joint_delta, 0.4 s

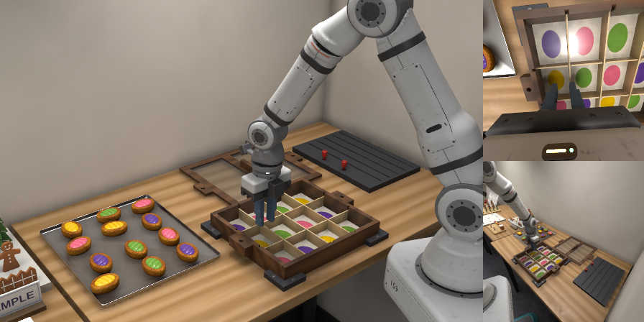R joints 48 28 122 -1 30 21, 354 -327 72, 0 0 -100, -93 -37 0, 22. Torso joints 540. Base. Camera 763 860 869, -25 -85 -46, -96 28 1

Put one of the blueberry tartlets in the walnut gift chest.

R424550373508577574529 B500500500
